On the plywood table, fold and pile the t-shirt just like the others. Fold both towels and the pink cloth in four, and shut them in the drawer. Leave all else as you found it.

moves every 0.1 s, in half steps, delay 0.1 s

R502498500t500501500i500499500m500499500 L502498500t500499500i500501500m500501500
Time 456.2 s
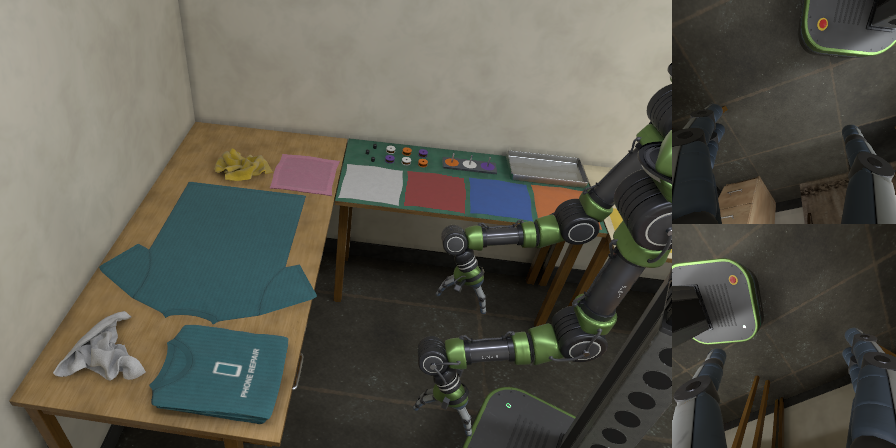C541 R616824530500600500415500553126t500425646i512574647m488574647e683743535 L589836434500600500585500447126t500575645i512426647m488426647e654749439

R500498500499496504500t500503501i500498501m500498501 L498496498499496504500t500497501i500502501m500502501
R494496501496492511500t500507503i500495502m500495502 L493492495496490511500t500493503i500506502m500506502
R489496504491486518500t500503501i500498501m500498501 L487490497493486516500t500497501i500503501m500503501
R485496507490484522500t500510503i500492502m500492502 L484490499492482520500t500490503i500508502m500508502
R486496511490482522500t500500498i500499499m500499499 L478488502492480522500t500501499i500498499m500498499
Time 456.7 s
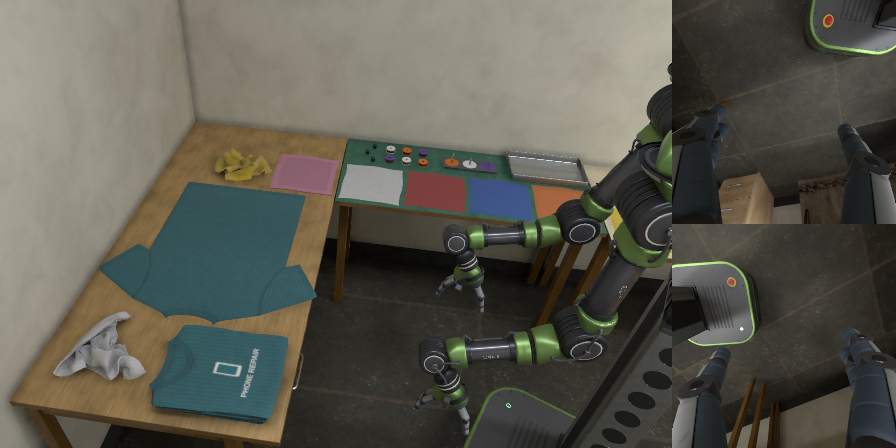C541 R614824530494600497413496548122t500430648i512570648m488570648e685744535 L587835434495600498588503452123t500570647i512430648m488430648e656749439

R484494513491480524500t500499497i500499498m500499498 L476486505494478522500t500495501i500504501m500504501
R483494516491478524500t500498497i500501498m500501498 L476486505495476524500t500503497i500499498m500499498
R483492518491478526500t500501500i500500499m500500499 L476484505495474524500t500501498i500501499m500501499
R485490517491476526500t500510503i500493502m500493502 L478482504493474524500t500501498i500501498m500501498
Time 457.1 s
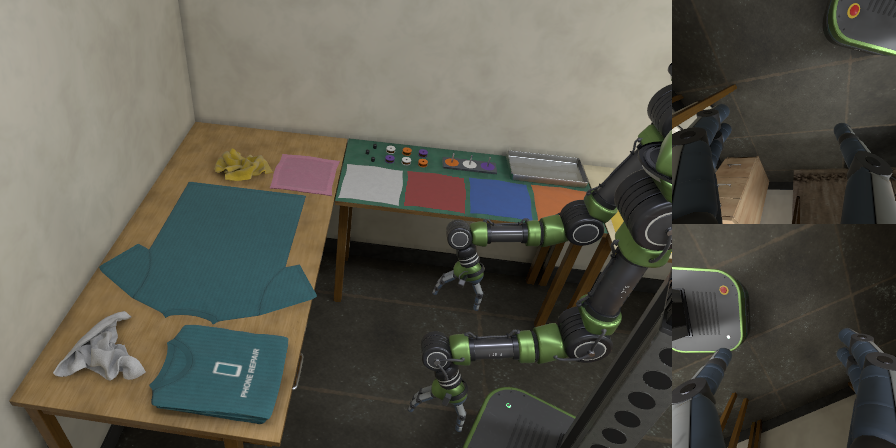C541 R611823532482598490409487539118t500432646i512567647m488567647e689745536 L583833434483598492592513463117t500567647i512433648m488433648e658749439

R486488519493474528500t500503501i500498501m500498501 L477480507495472526500i500499500m500499500
R489486518494472530500t500508501i500494501m500494501 L477478507495472526500t500491502i500506501m500506501
R489484518496472529500t500498498i500500499m500500499 L479478506495470526500t500497500i500504500m500504500
R492482520496470529500t500499498i500499498m500499498 L481476506497468525500t500497499i500503499m500503499
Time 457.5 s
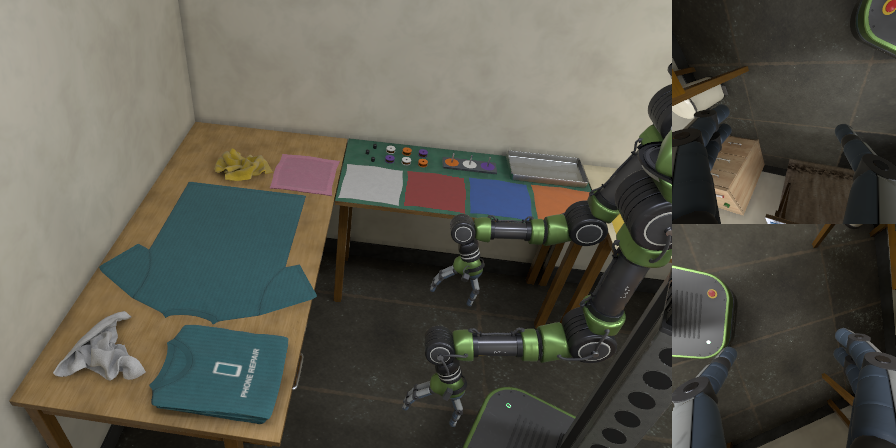C541 R608821534469593483407474526106t500439647i512562648m488562648e693746537 L578830435471595486594525477111t500563647i512436648m488436648e661749439

R494480520498468529500t500499499i500499499m500499499 L483474506497466525500t500499499i500502499m500502499
R494478520498468529500t500502499i500497499m500497499 L483472507499466527500t500497499i500503499m500503499
R498478521500466529500t500504501i500497501m500497501 L485472507499464527500t500494501i500505501m500505501
R502476520500466529500t500512501i500492501m500492501 L487470507501462526500t500497500i500503500m500503500
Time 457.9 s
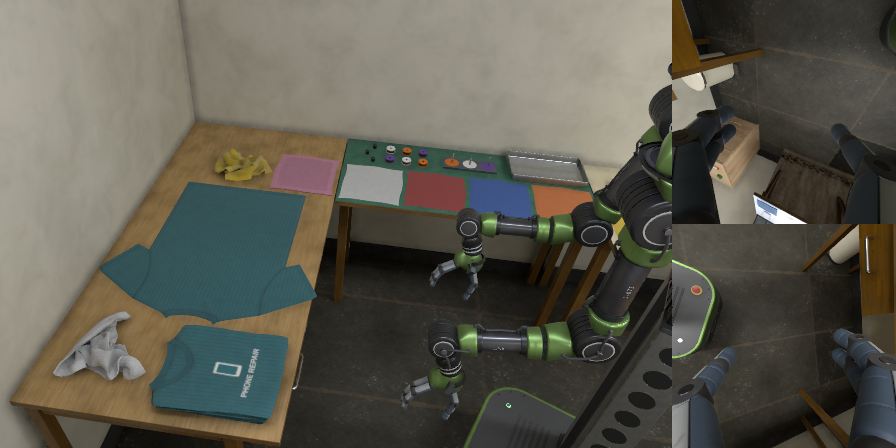C541 R606818537458587474409459510104t500439646i512560647m488560647e698747537 L575826436462590478592538494104t500561646i512440647m488440647e664749438

R504474522502464530500t500503500i500498500m500498500 L489470508503462524500t500494501i500505501m500505501
R508474521504464530500t500508500i500493500m500493500 L491468508503462524500t500488501i500510501m500510501
R511474522506462529500t500499499i500499499m500499499 L494468509505460524500t500498500i500502500m500502500
R515474523508460527500t500502500i500498500m500498500 L498468509507458523500t500493500i500506500m500506500
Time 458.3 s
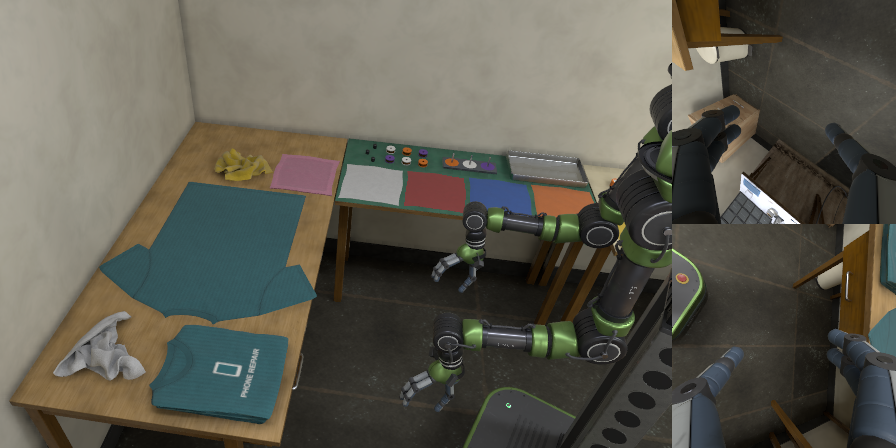C541 R606814540451581467416446495092t500446646i512555647m488555647e702748537 L573822437456585471587549511091t500553647i512446648m488446648e666749438

R517474523509460527500t500510499i500493500m500493500 L500466510507458523500t500504499i500497499m500497499
R521474522511460524500t500501500i500499500m500499500 L502466512508458521500t500496500i500503500m500503500
R523474524513460524500t500506500i500494500m500494500 L504466511510458520500t500503499i500498499m500498499
R528474525515458523500t500497500i500499500m500499500 L509468513512458518500t500494500i500505500m500505500
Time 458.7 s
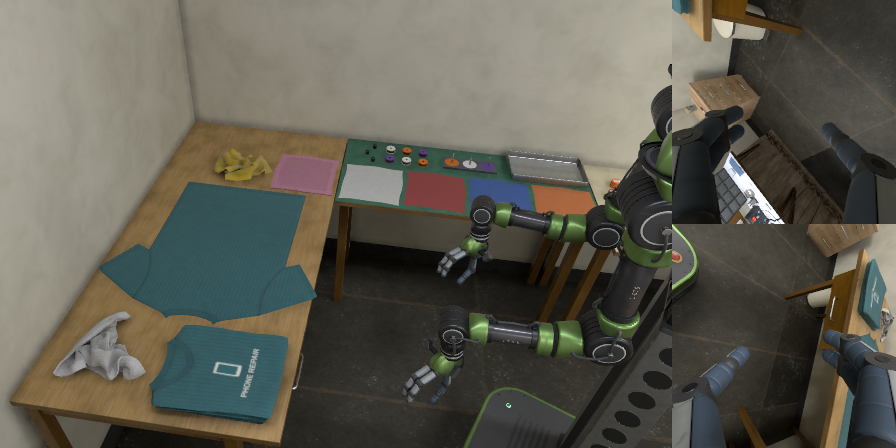C541 R609810544448574458430434472082t500451646i512550647m488550647e708748536 L572816438453580462573559535085t500550646i512448647m488448647e670748437

R532474526517458521500t500499500i500500499m500500499 L511468514512456518500t500500499i500503499m500503499
R534474526518458521500t500501500i500500499m500500499 L513468516514456518500t500497500i500503500m500503500
R536476527520458518500t500506500i500497500m500497500 L516470517516456517500t500489499i500509500m500509500
R538478527520458518500t500501499i500498500m500498500 L518472517517456515500t500497500i500502500m500502500
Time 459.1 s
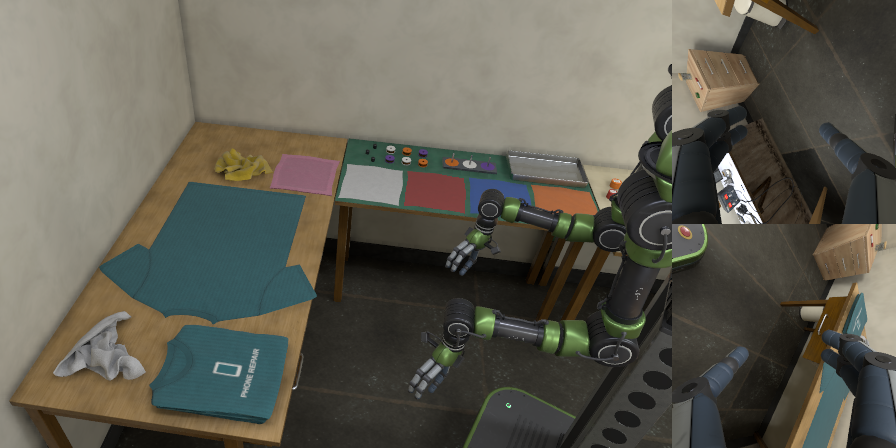C541 R614806548449572452447431451080t500452646i512549646m488549646e713749534 L574811441456578456556562555079t500548646i512452647m488452647e673748436

R542478528522458516500t500508499i500492500m500492500 L518472519517456513500t500491499i500508500m500508500
R545480530523458514500t500500499i500497500m500497500 L520470520518456511500t500503500i500501500m500501500
R547480531525458511500t500506500i500496500m500496500 L523472524520458510500t500501500i500502500m500502500
R547480531526460509500t500499500 L526472525522458510500
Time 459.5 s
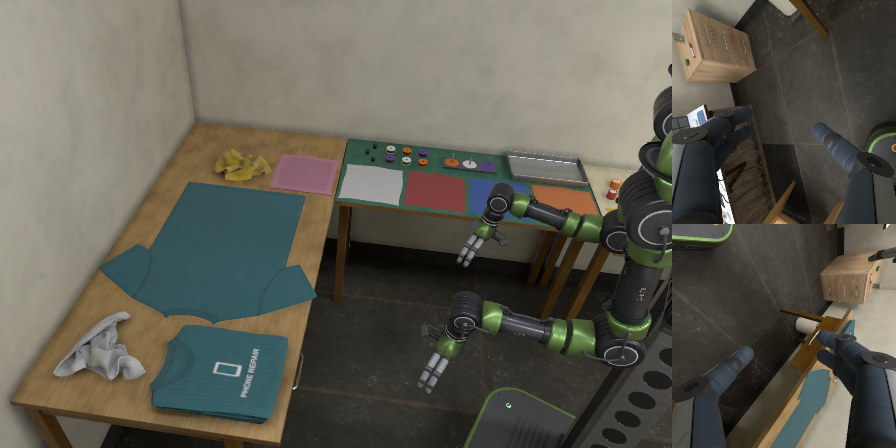C541 R620802553455574450467434432069t500457645i512544646m488544646e718749532 L577806444461580453535559572067t500542645i512458647m488458647e676747434

R548480533526460509500t500501500i500499500m500499500 L526474527522458508500t500499500
R550482533528460507500t500502500i500498500m500498500 L526474527522458506500t500497500i500502500m500502500
R550482537527460505500t500507500i500496500m500496500 L528476529523460503500t500493500i500505500m500505500
R552482536529462502500t500502500i500498500m500498500 L527474531523460503500t500498500i500502500m500502500
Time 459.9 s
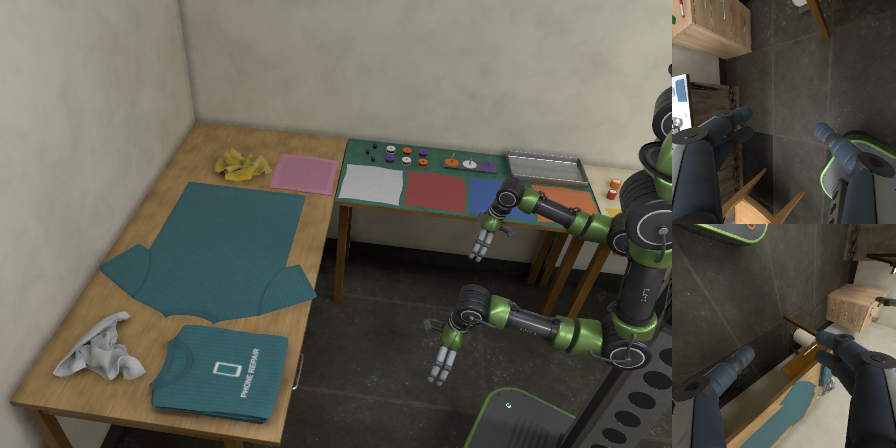C541 R628799559463579452487444418065t500459645i512542647m488542647e723749529 L581802448469584455514551585065t500541646i512459647m488459647e679746433

R553482538529464502500t500508499i500493499m500493499 L529474533525462503500t500491499i500507499m500507499
R552482536531464500500t500500501i500496500m500496500 L530474535525462501500t500499500i500503500m500503500
R553482538531464500500t500505500i500496500m500496500 L530474535527464501500t500495500i500504500m500504500
R553482538530466498500t500509499i500494500m500494500 L530476537526464499500t500501500
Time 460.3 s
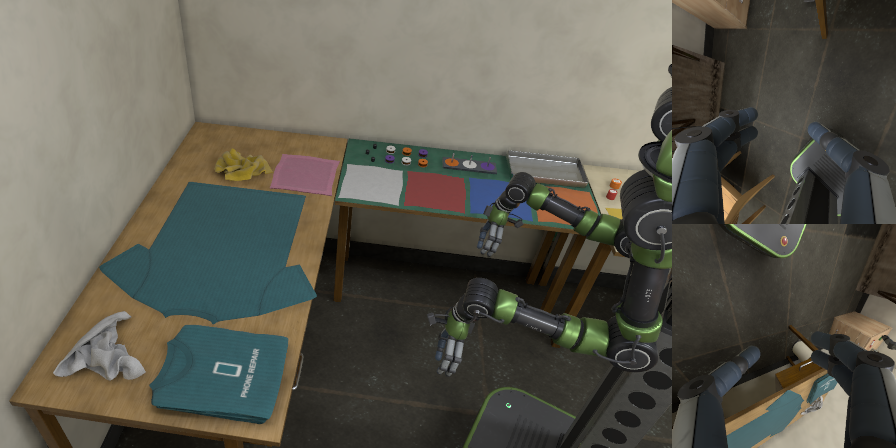C541 R635797564470585457504456410055t500465645i512537646m488537646e726748527 L585799453476588460497540591054t500535645i512464646m488464646e681746432

R553480538530468496500t500503499i500498500m500498500 L530474537526466499500t500499500i500501500m500501500
R551478539529470494500t500505499i500495499m500495499 L530474537526468497500t500498500i500501500m500501500
R551478539529470492500t500498501i500500501m500500501 L530474537526468497500t500494499i500504499m500504499
R549478539529472492500t500500501i500499500m500499500 L528474537525470495500t500498500i500502500m500502500
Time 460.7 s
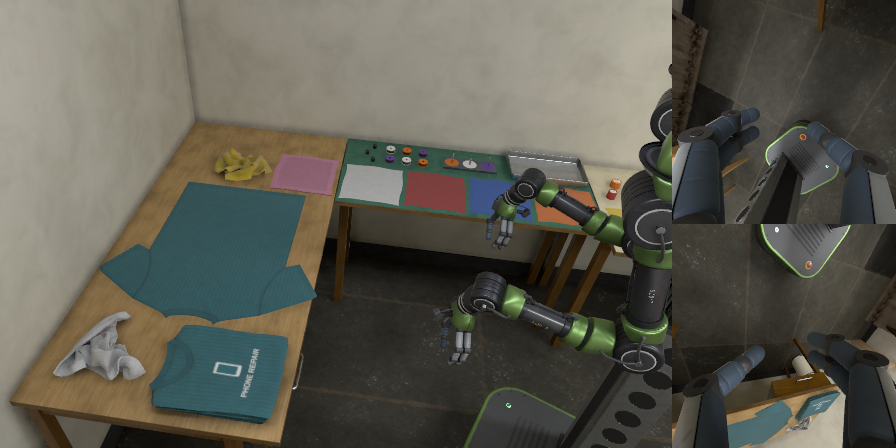C541 R645794572480593469522473406044t500471644i512532646m488532646e730747523 L590795460484594471477525594051t500533645i512466646m488466646e684745429

R549478539529472490500i500500501m500500501 L528474537525472495500t500492498i500507499m500507499
R549476539529474490500t500501500i500499500m500499500 L526474538525474493500t500499501i500503501m500503501
R546476538527476491500t500507498i500494499m500494499 L528474537525474493500t500495500i500504500m500504500
R544476536527478491500t500501500i500499500m500499500 L526474536523476493500t500490498i500508499m500508499
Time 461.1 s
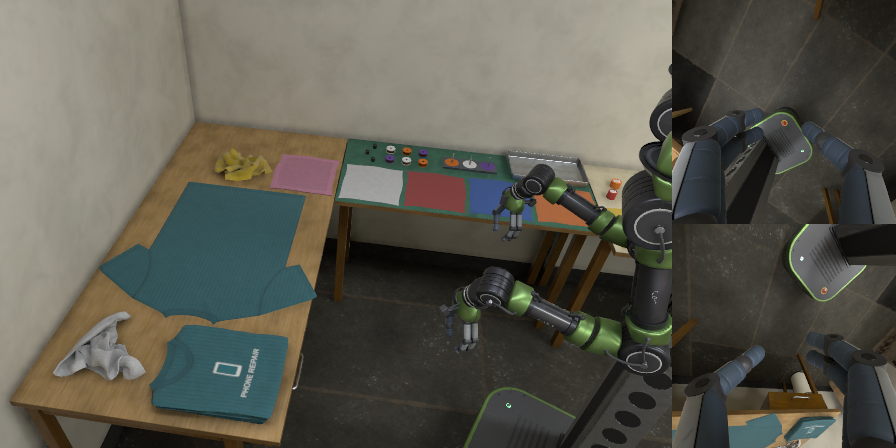C541 R653790578489598481536487408044t500470645i512532647m488532647e733746520 L595791467491598482462513592041t500528645i512471646m488471646e686744428

R544476534524478489500t500508498i500494499m500494499 L525474534523478493500t500498500i500502500m500502500
R541474532524480489500t500500501i500497500m500497500 L523474532521480492500t500494499i500506499m500506499
R539476529522482487500t500504499i500496499m500496499 L523474532521480492500t500504502i500500501m500500501
R529480525516486491500t500511497i500490498m500490498 L517480525517484493500
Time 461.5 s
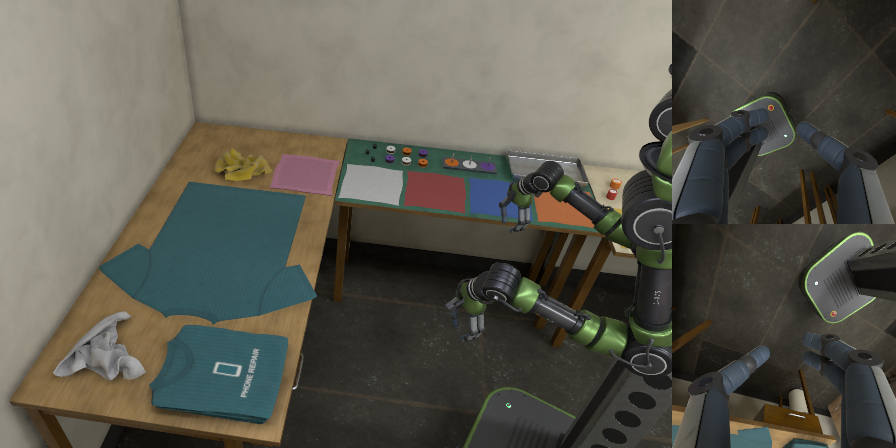C541 R660787584496600494546497411034t500475645i512527646m488527646e735746517 L599786473497600494451504587029t500522644i512476646m488476646e687743427

R517488515511492494500t500501500i500499500m500499500 L511488514
Rt500505500i500495500m500495500 Lt500502500i500499500m500499500
Rt500492503i500504502m500504502
hold
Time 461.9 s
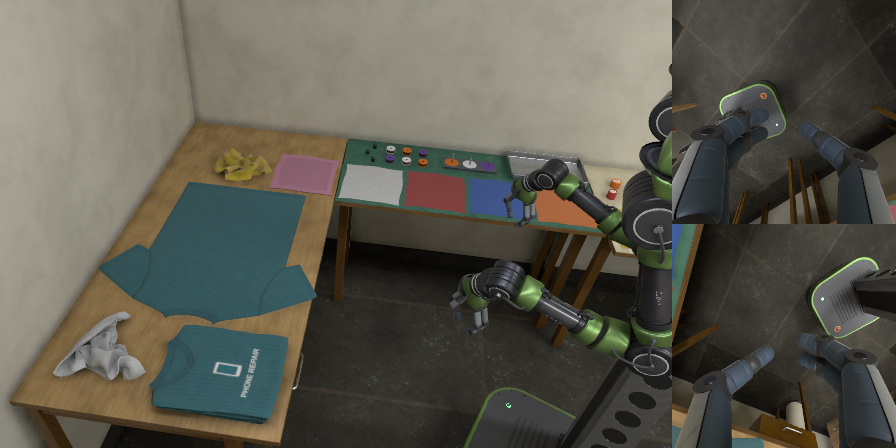C541 R663785587500600500550500414023t500481644i512522645m488522645e736745516 L601785475500600500447500584034t500526646i512475647m488475647e688743426

hold
hold
Rt500499500 B505497503
B513492507
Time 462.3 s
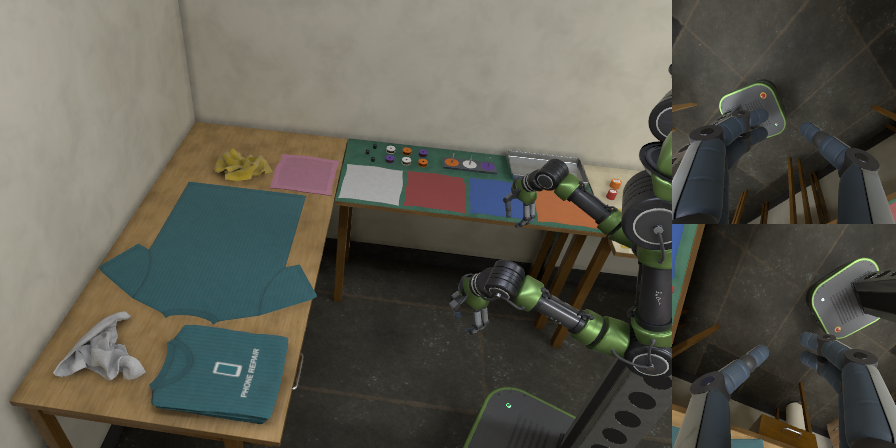C541 R663785587500600500550500414034t500474646i512525647m488525647e735745517 L601784475500600500446500584035t500526645i512475647m488475647e688743427

R500500502 B523486512
B532482517
B540477521
B547473525
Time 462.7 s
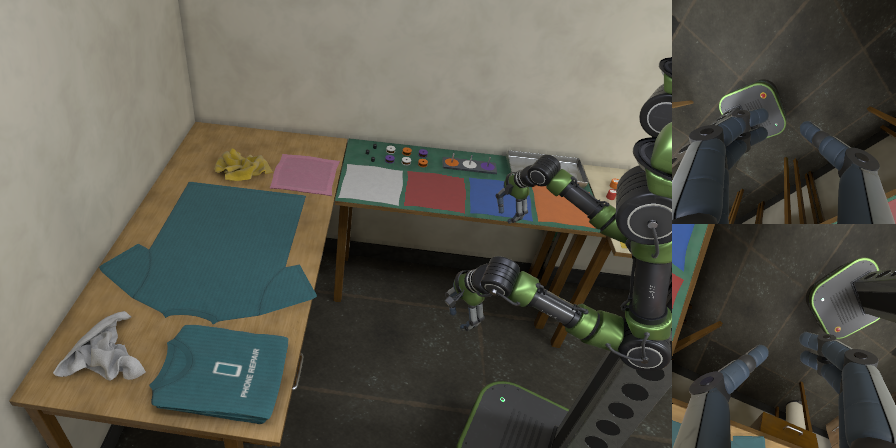C541 R653784595500600501554501416034t500474646i512525647m488525647e726745531 L595784481500600500443500582035t500526645i512475647m488475647e683743439

L499500504500500500500 B552470528
B556469530
B559467532
B561466533
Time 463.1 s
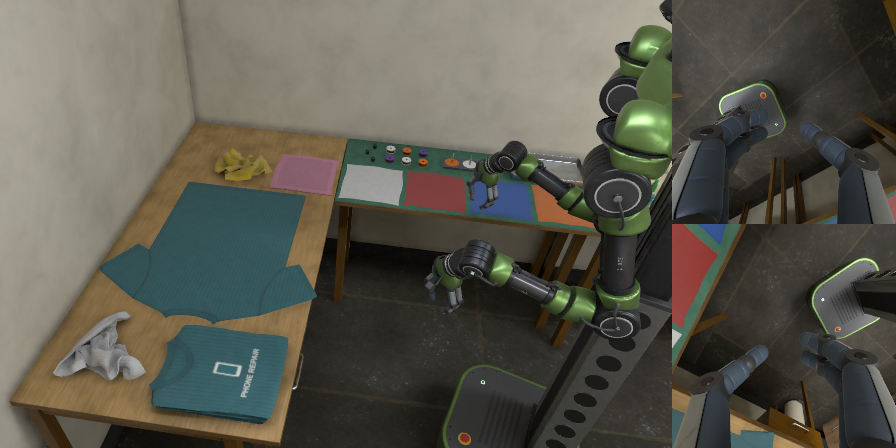C541 R634785611500600500560500420034t500474646i512525647m488525647e714745549 L584784493500600500437500578035t500526645i512475647m488475647e676743454

B561466533
B560467532
B557468531
B553470528
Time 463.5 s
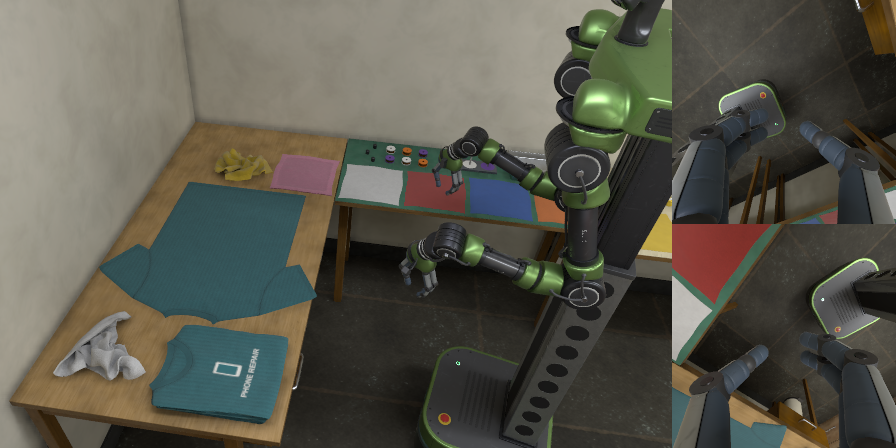C541 R603785631500600500568500427034t500474646i512525647m488525647e686745581 L566784509500600500429500571035t500526645i512475647m488475647e660743482

B547473525
B540477522
B532481518
B524486513
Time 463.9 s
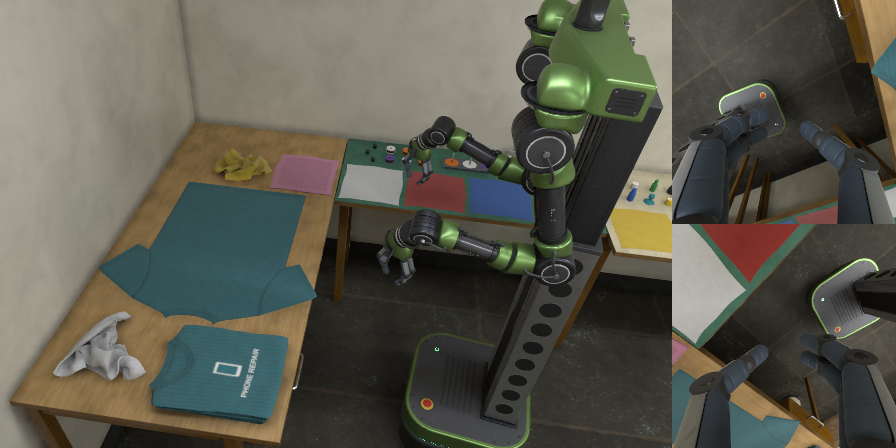C541 R581785643500600500573500432034t500474646i512525647m488525647e670745597 L553784518500600500425500566035t500526645i512475647m488475647e651743497

B515491508
B507496504
hold
hold
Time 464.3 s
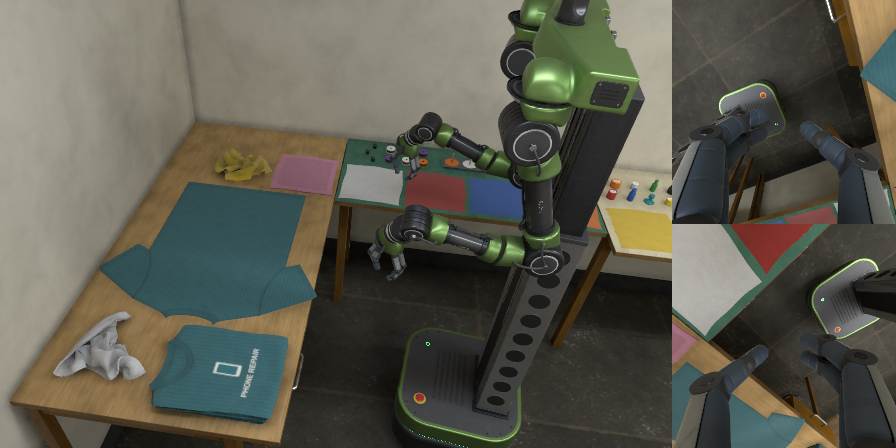C541 R574785646500600500574500433034t500474646i512525647m488525647e666745601 L549784521500600500423500564035t500526645i512475647m488475647e648743500

hold
hold
hold
hold
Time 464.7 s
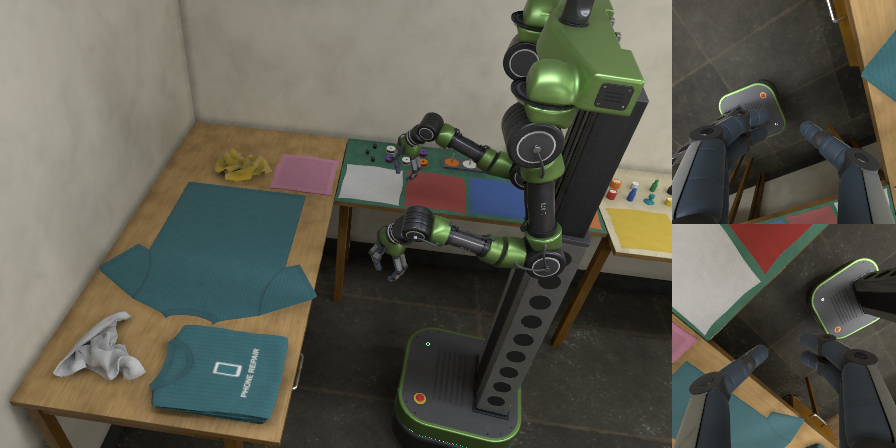C541 R575784645500600500574500433034t500474646i512525647m488525647e666745601 L550784520500600500423500564035t500526645i512475647m488475647e648743500

hold
hold
hold
B502499501
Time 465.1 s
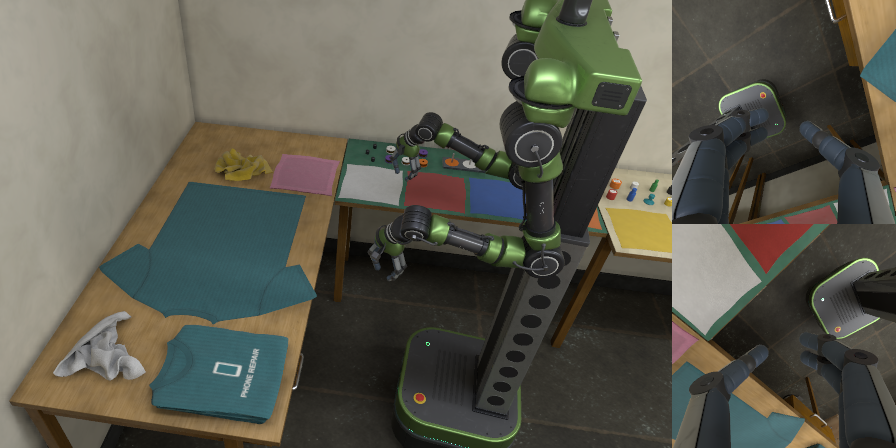C541 R575785646500600500574500433034t500474646i512525647m488525647e666745601 L549784520500600500423500564035t500526645i512475647m488475647e648743500

B508495504
B517490509
B526484514
B535479518
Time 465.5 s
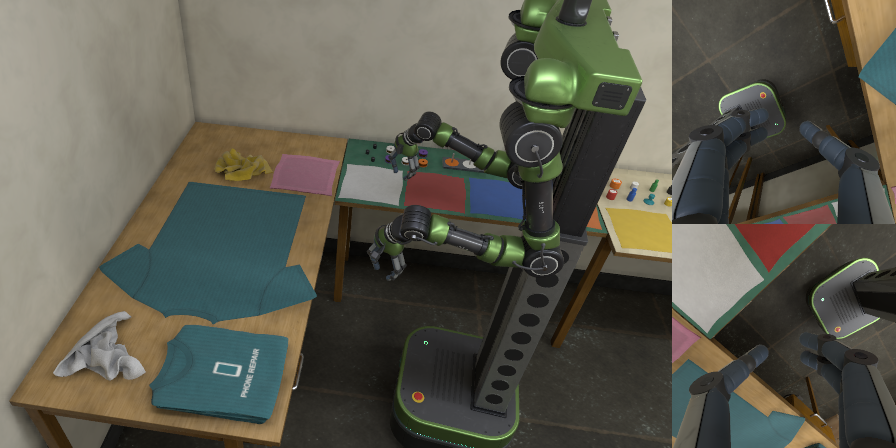C541 R570784647499600501576501434034t500474646i512525647m488525647e660745606 L547784521499600500422499563035t500526645i512475647m488475647e644743505

B543475521
B549472524
B553469527
B557467530
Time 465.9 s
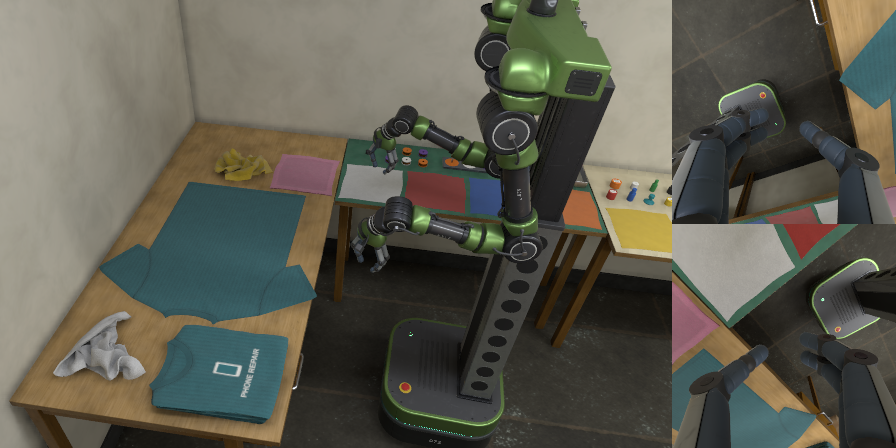C541 R548785658500600500580500439034t500474646i512525647m488525647e639745622 L533784531500600500418500558035t500526645i512475647m488475647e630743521

B560466531
B561466531
B561466531
B559466530
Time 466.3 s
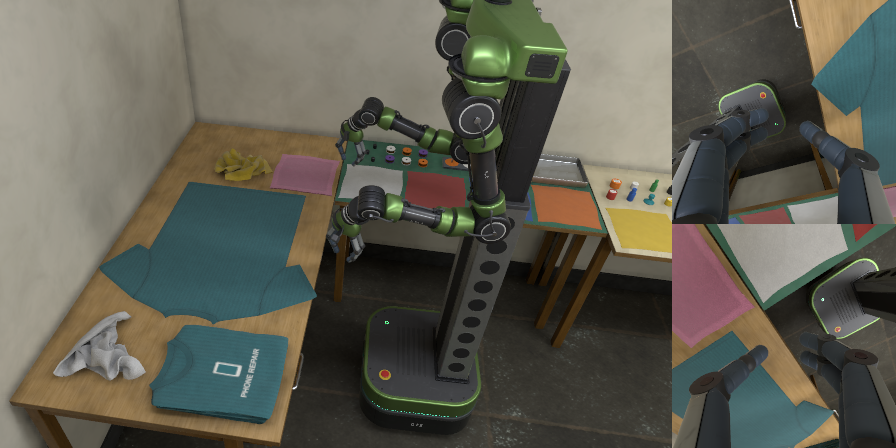C541 R517785668500600500585500447034t500474646i512525647m488525647e611745641 L514784540500600500413500550035t500526645i512475647m488475647e612743539

B555468529
B550471526
B545474523
B538478519
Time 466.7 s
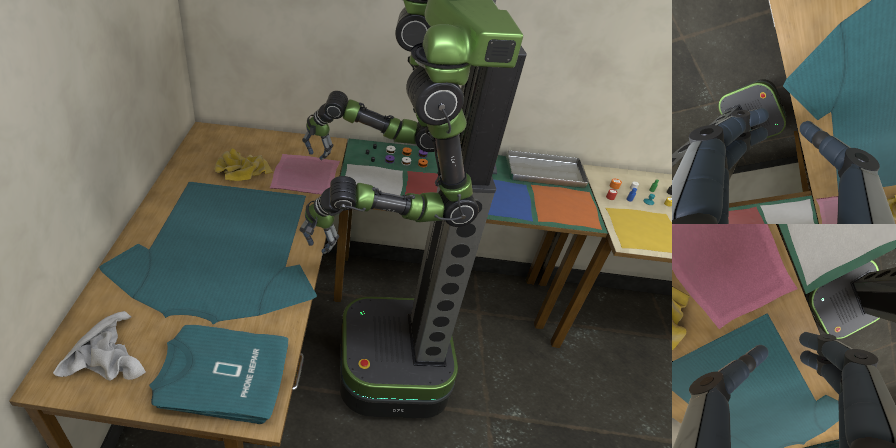C541 R489785675500600500589500454034t500474646i512525647m488525647e586745655 L496784547500600500410500543035t500526645i512475647m488475647e595743553

B529483515
B520488511
B511493506
hold
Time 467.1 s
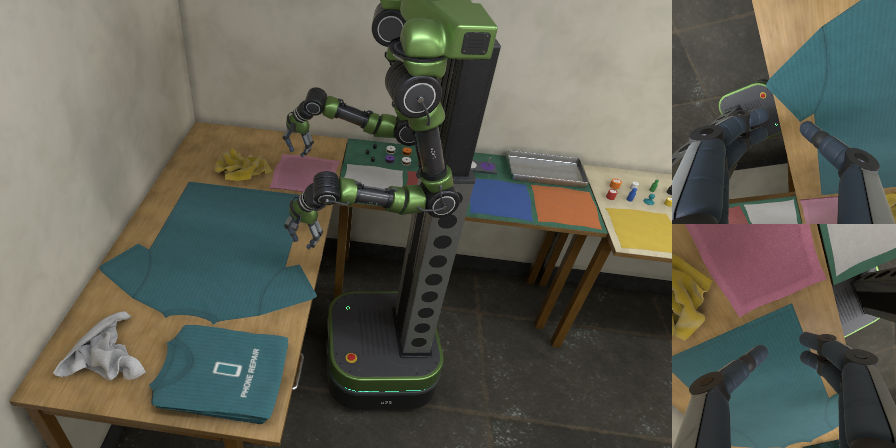C541 R474785677500600500591500458034t500474646i512525647m488525647e575745660 L487785550500600500408500539035t500526645i512475647m488475647e587743559

hold
hold
hold
hold
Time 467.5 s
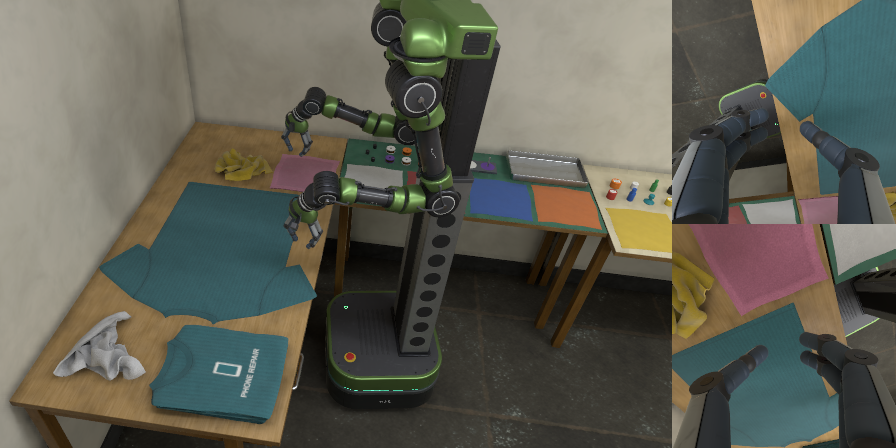C541 R475784677500600500591500458034t500474646i512525647m488525647e575745660 L488784550500600500408500539035t500526645i512475647m488475647e587743559

hold
hold
hold
hold
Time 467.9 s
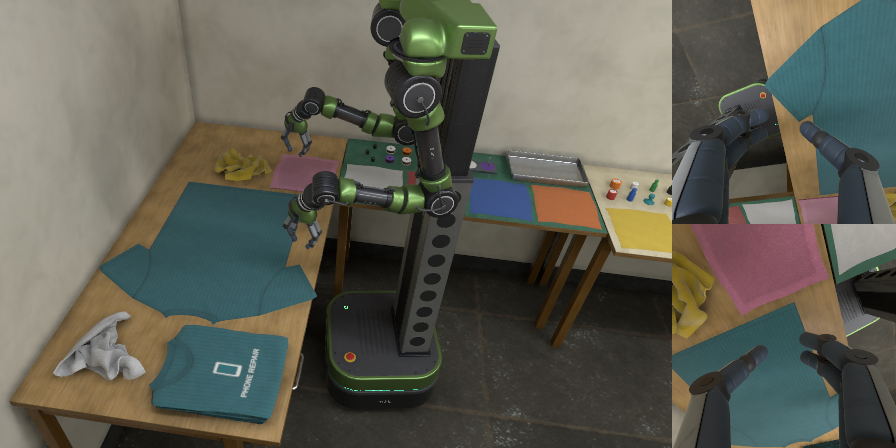C541 R474785677500600500591500458034t500474646i512525647m488525647e575745661 L487784550500600500408500539035t500526645i512475647m488475647e587743559

hold
R502504500 L502506500
R500516500e500518500 L500516500e500518500
R500534500e500534500 L500532500e500534500
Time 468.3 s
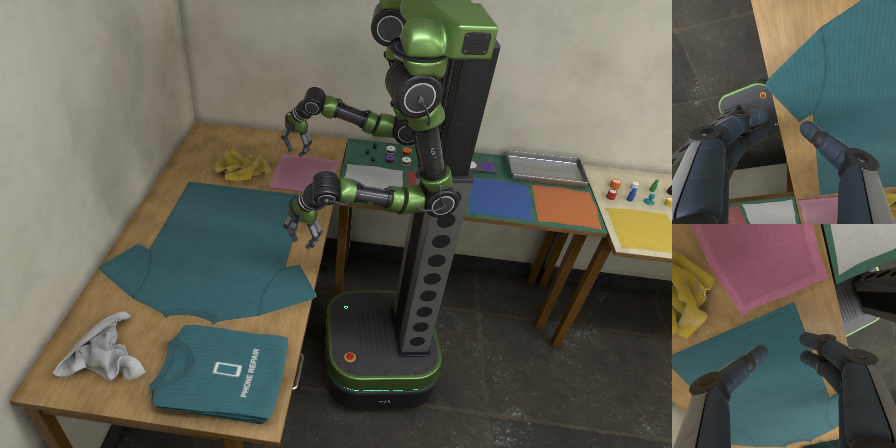C541 R475785677500600500591500458034t500474646i512525647m488525647e575746661 L487785550500600500408500539035t500526645i512475647m488475647e587743559

R500550500e500550500 L500548500e500550500
R502560500e502554500 L502560500e502554500
R502564500e502556500 L502564500e502556500
R502564500e502556500 L502564500e502556500
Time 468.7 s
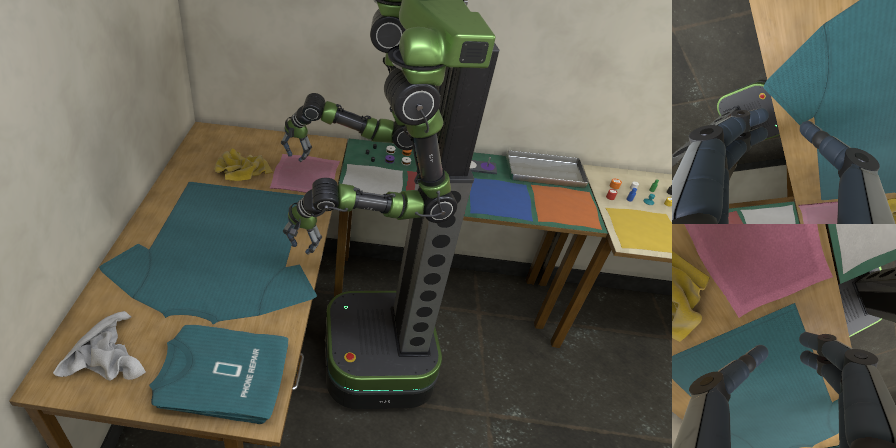C541 R474793677500600500591500458034t500474646i512525647m488525647e575754661 L487793550500600500408500539035t500526645i512475647m488475647e587752559

R500560500e500556500 L502560500e500556500
R500556500e500556500 L500558500e500556500
R500554500e500556500 L500556500e500556500
R502554500e500556500 L500556500e500556500
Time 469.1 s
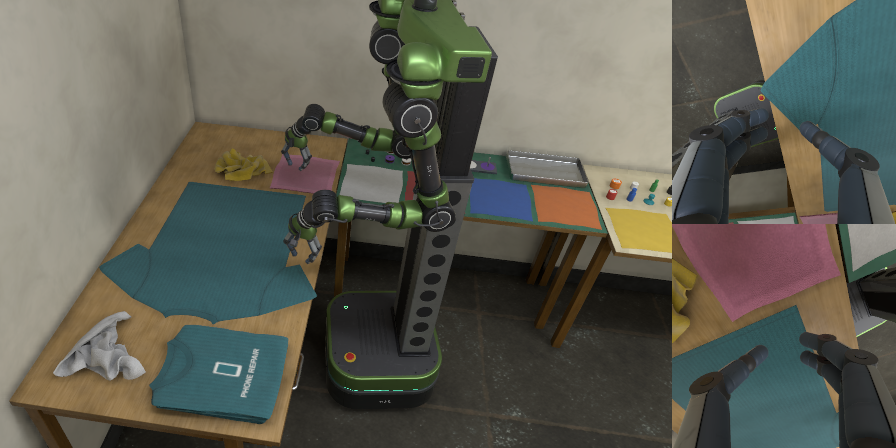C541 R474803677500600500591500458034t500474646i512525647m488525647e575763661 L487803550500600500408500539035t500526645i512475647m488475647e587761559

R502554500e500556500 L502554500e500556500
R502554502e500556500 L502554502e500556500
R502554502e500556500 L502554502e500556500
R500554502e500556500 L502554500e500556500
